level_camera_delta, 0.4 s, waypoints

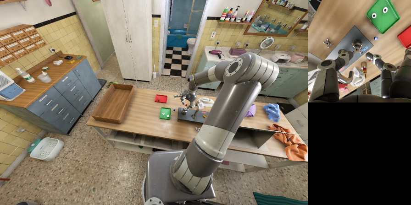R 286 732 575, 0 100 1, -52 -1 86, 36, tips 0 -31 176, 30 125 157, 0 28 178, -30 124 157. Base. Camera 925, 0 77 64, 100 0 0

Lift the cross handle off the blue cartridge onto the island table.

R505544494499493500501t500500500i500500500m500500500r500500499 B500500500
